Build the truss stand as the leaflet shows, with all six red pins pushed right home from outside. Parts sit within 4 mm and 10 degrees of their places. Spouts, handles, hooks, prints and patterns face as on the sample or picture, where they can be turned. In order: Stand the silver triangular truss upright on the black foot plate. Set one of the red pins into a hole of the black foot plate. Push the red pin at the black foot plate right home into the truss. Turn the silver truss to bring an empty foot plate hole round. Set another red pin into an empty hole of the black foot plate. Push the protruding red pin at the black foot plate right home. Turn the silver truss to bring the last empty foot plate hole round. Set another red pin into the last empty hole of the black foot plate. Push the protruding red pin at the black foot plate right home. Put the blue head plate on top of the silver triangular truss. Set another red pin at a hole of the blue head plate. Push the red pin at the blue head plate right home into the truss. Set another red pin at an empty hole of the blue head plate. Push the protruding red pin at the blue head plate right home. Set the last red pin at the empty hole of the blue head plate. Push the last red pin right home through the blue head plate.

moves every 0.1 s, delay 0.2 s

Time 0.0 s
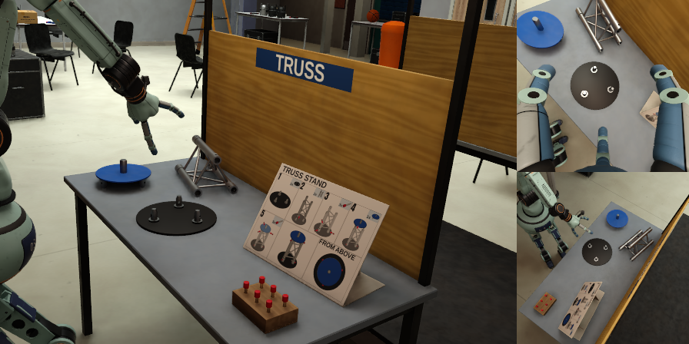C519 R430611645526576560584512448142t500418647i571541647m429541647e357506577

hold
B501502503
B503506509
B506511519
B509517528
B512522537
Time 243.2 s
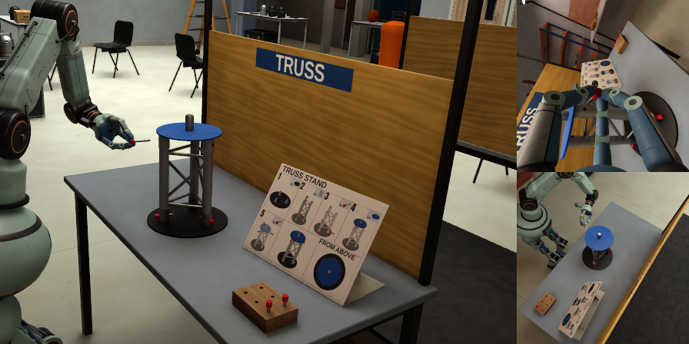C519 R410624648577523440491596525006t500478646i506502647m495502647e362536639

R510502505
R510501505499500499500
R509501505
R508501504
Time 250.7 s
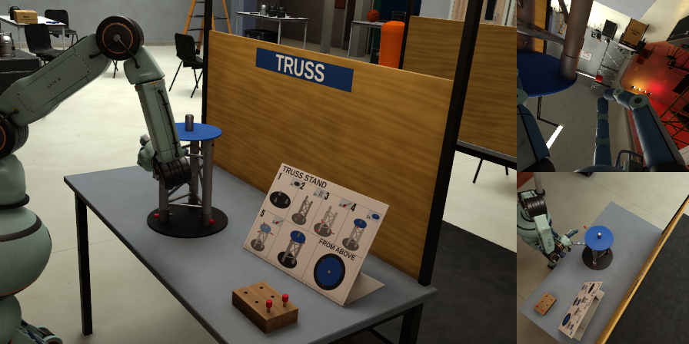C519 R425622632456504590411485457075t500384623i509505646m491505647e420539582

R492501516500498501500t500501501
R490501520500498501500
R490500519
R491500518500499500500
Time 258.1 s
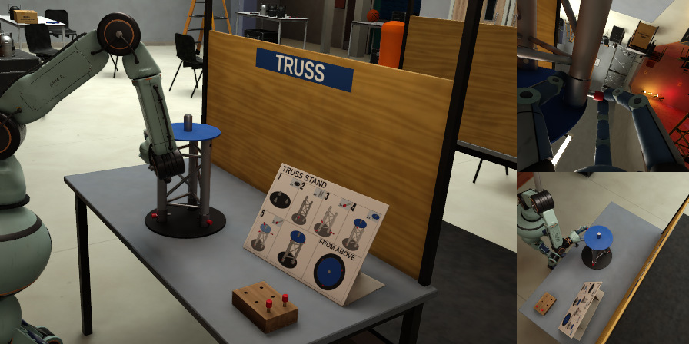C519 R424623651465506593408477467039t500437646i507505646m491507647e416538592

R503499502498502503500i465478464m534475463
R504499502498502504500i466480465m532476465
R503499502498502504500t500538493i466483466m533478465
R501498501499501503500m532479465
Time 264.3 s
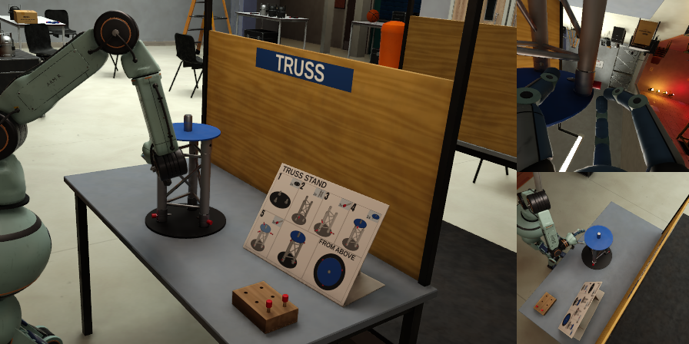C519 R429622639467508594409470471044t500425646i509505647m495501644e417536583

R522503446494497479500
R523505447493496474500m499501501
R524507447491495469500
R523508450490494467500
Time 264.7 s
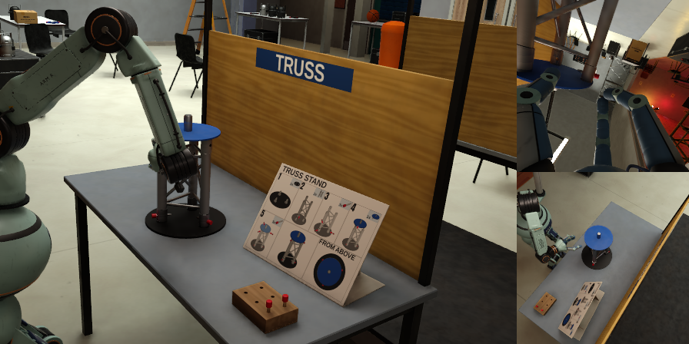C519 R437623619467521592406487469047t500425646i509505647m492505646e416534573

R523508452490494467500
R523508454490494467500
R524509454489493466500
R523509456489493468500
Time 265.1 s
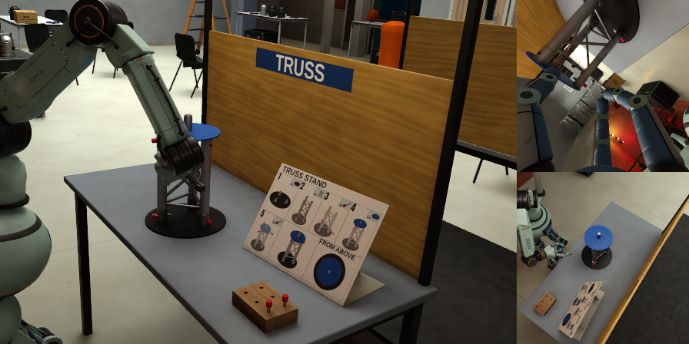C519 R447627597476547585412525461047t500425646i509505647m492505647e412529565

R524509456489493468500
R524509455488492467500
R524509455487492467500
R524509456487492468500
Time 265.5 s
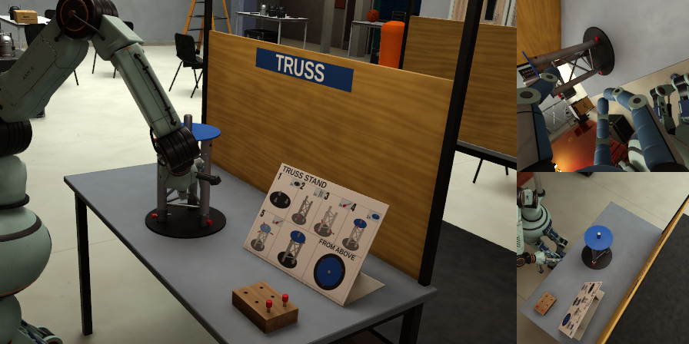C519 R459632574499569572442558444047t500425646i509505647m492505647e406526558

R525510456487492469500
R526511455487492469500
R526511456486492469500
R527511456485492469500
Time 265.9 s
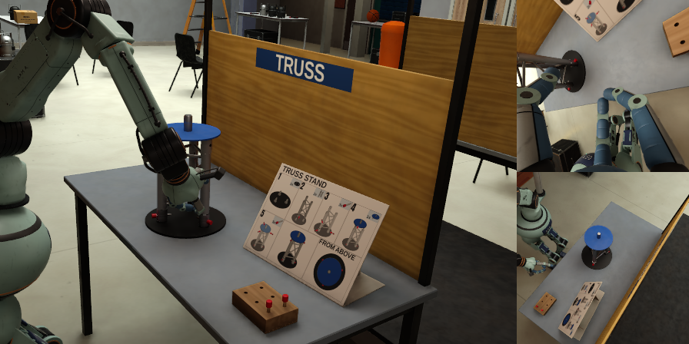C519 R470636553526576559480564426047t500425646i509505647m492505647e405526551

R528512457484492470500
R529515457483492470500
R529519460483492470500
R531523463483493471500
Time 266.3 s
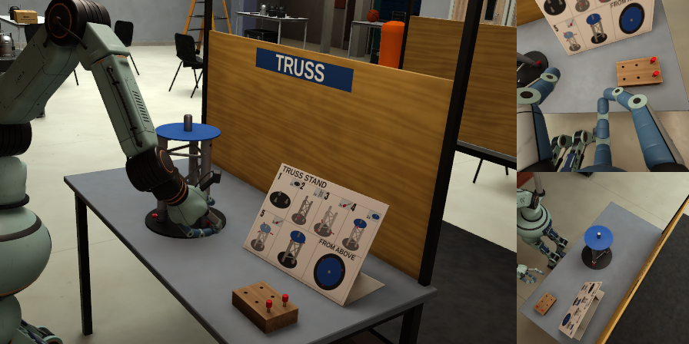C519 R482641533552571547516546413047t500425646i509505647m492505647e408532542

R532529468484494474500
R531534477487496479500
R527536487490498484500
R522534496494499490500
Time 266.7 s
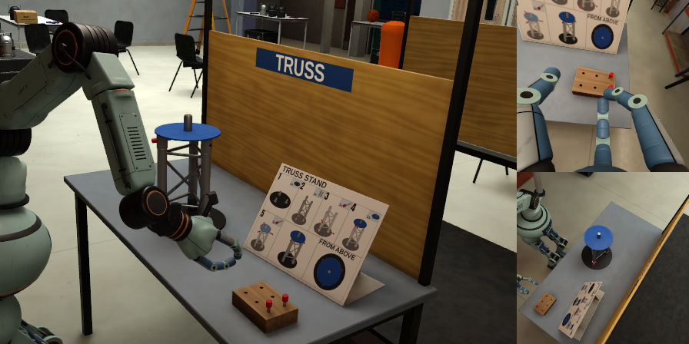C519 R495652518573557539539513409047t500425646i509505647m492505647e417548531

R516528502497499495500
R511522504
R507514504
R504508503
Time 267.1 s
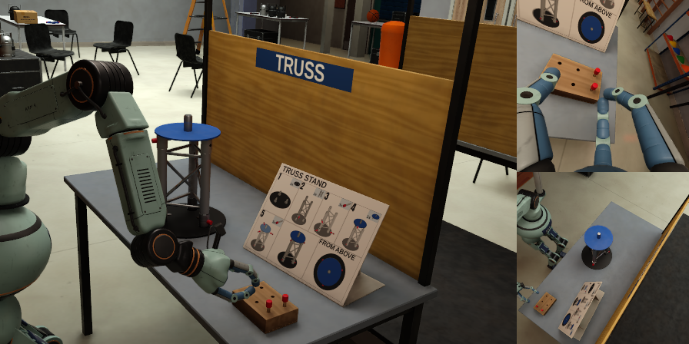C519 R504665516578551536542500409047t500425646i509505647m492505647e423561528

hold
hold
hold
hold
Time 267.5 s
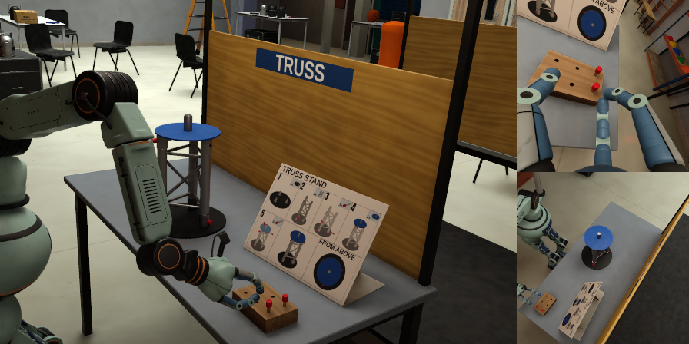C519 R505668516578551536542500409047t500425646i509505647m492505647e424563528

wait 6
R501502501t500516500i495497500m504497500
R503505501500501499500
R506509502t500514500m504497500
R508511503t500509500
R509512503500501500500t500508500
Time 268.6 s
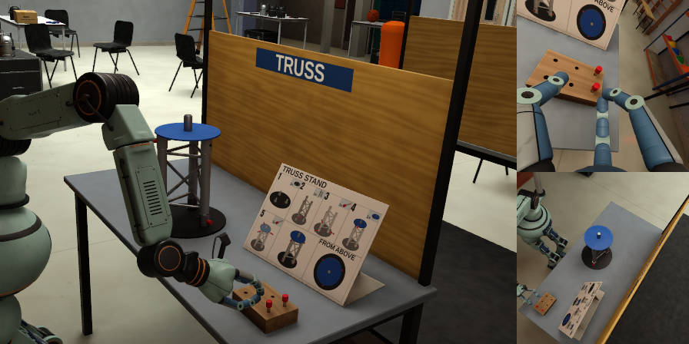C519 R506669517579550535541500409034t500439647i507503648m493503647e424564528

R509512504t500507500
R509510504t500505500
R508508503t500505500
R508507503t500505500
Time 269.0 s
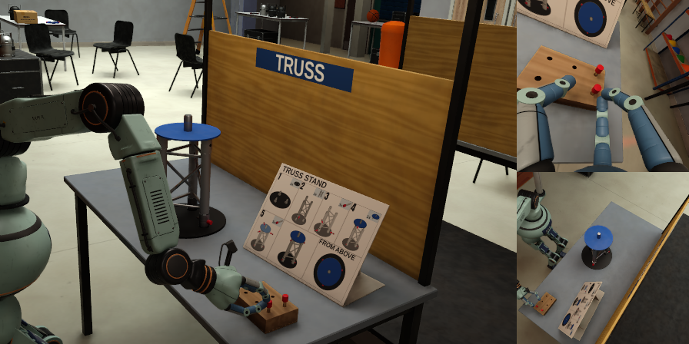C519 R510674518579550535540500408028t500448647i507502648m493502648e427569529

R507505503t500505500
R504504502t500505500
R503502501t500505500
Rt500505500
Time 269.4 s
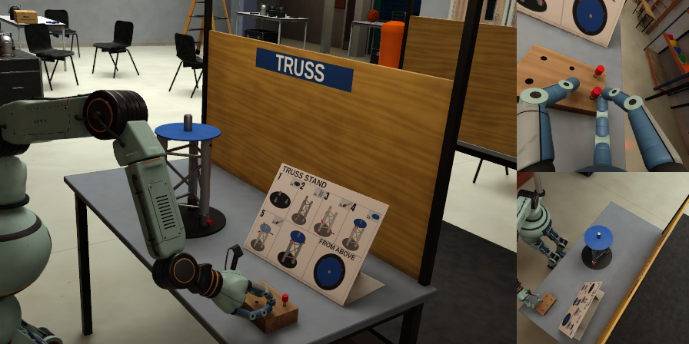C519 R514677519579550535540500408024t500454647i507502648m493502648e428573530

Rt500505500
Rt500505500
Rt500505500
Rt500505500
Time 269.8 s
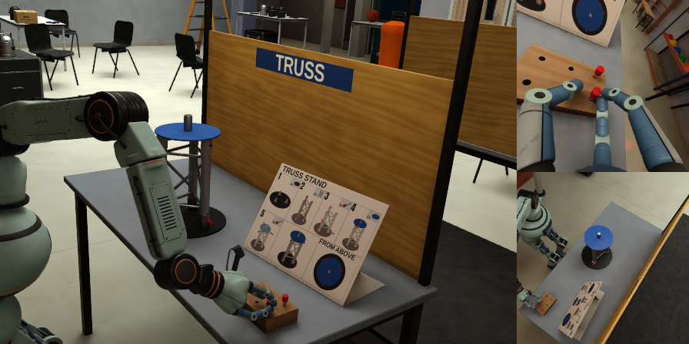C519 R514677520579550535540500408020t500461647i507502648m493502648e429573530

Rt500505500
Rt500506500
Rt500506500
Rt500506500
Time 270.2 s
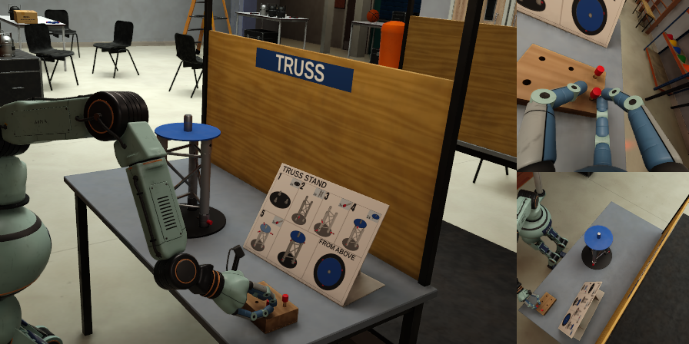C519 R514677520579550535540500408016t500466647i507502648m493502648e429573530

Rt500506500
Rt500506500
Rt500506500
Rt500503500
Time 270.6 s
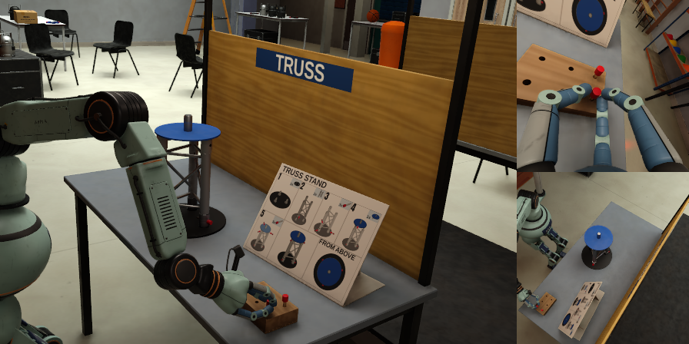C519 R514677520579550535540500408010t500474647i507502648m493502648e429573530

Rt500506497i489495494m510495494
Rt500511495i482491489m517491489
R500498500t500515493i477488484m522488484
R500495500
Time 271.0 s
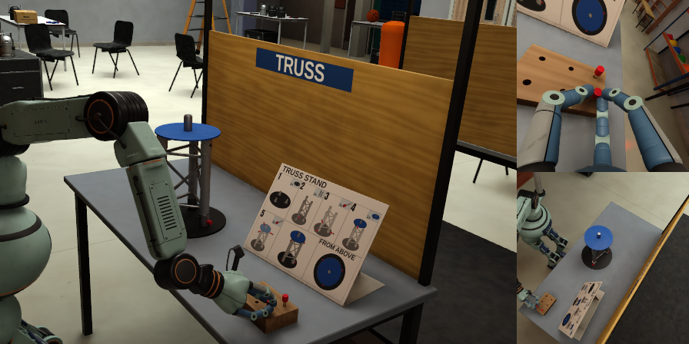C519 R514677520579550535540500408007t500477646i505502648m494502647e429573530

R500490500
R500487500m522490485
R500483500
R500481501
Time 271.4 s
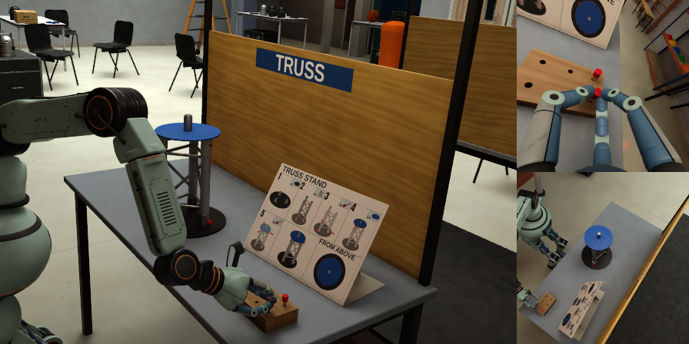C519 R514674520579550534540500408006t500478646i505502648m494501647e428571530

R499481501
R500481500
R500485500
R500490500
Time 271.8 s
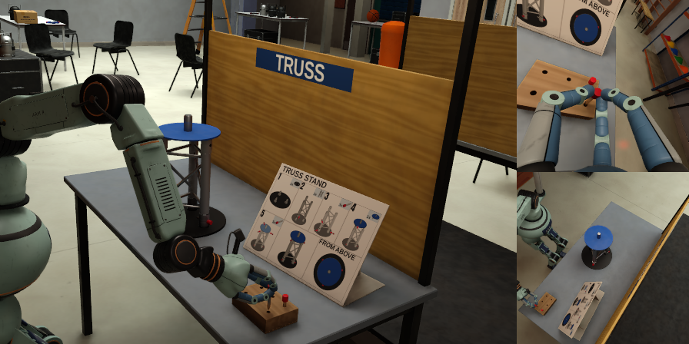C519 R514665520579550534540500408006t500478646i505502648m495501647e426563532

R500494500
hold
hold
hold
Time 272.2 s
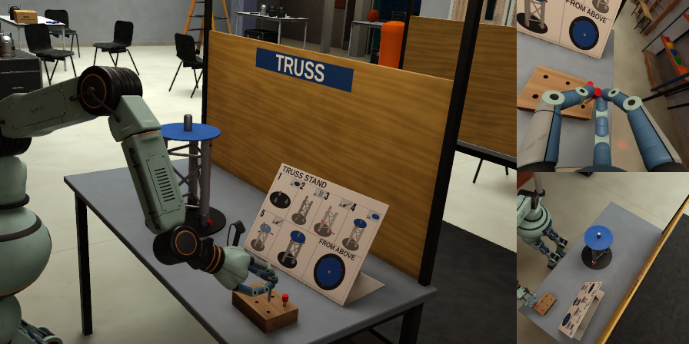C519 R514662520579550534540500408006t500478646i505502648m495501647e425561532

R500498507502500501500
R499495515505499504500
R497491527510498507500
R495488537513498510500
R494485546516497513500
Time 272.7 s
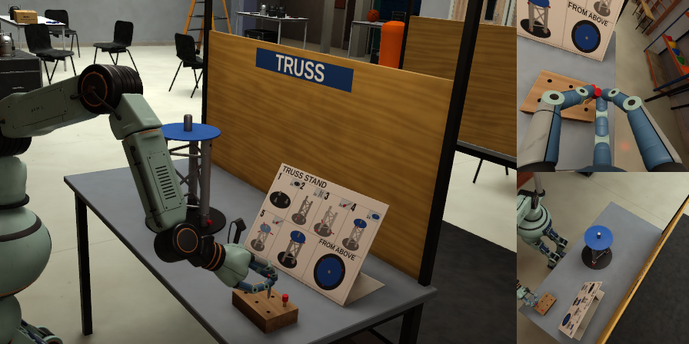C519 R513661524577551538541507409006t500478646i505502648m495501647e425559535

R494481553519496516500
R493480556520496517500
R493480557519496517500
R493480556518496517500
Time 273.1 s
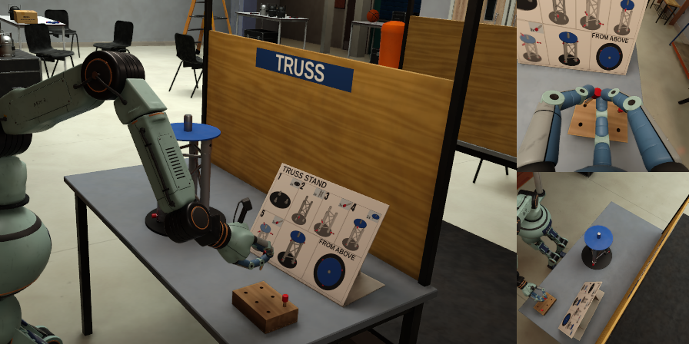C519 R511654546565553555540538416006t500478646i505502648m495501647e425552544

R492480556518496518500
R492480557519496518500
R492480556518496518500
R491479557518496519500
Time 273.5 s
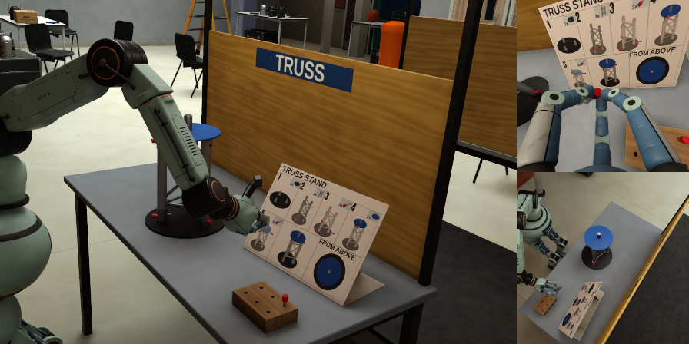C519 R508645571548550572530568433006t500478646i505502648m495501647e426549554

R490480555517496518500
R489481556517496518500
R487482555516495518500
R483483554515495517500
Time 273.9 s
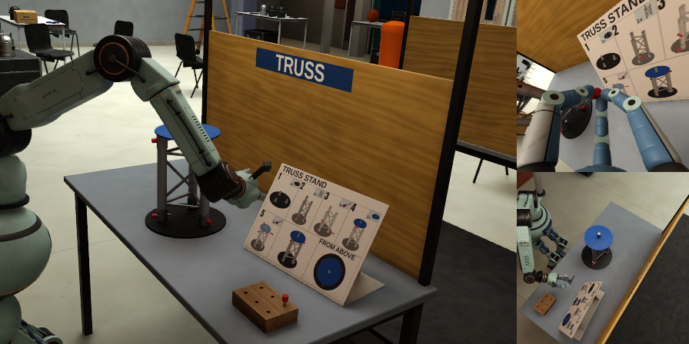C519 R504637593533542585513587452006t500478646i505502648m495501647e426548561

R480485551513496515500
R477488545510497511500
R476491539507498508500
R478495529504499505500
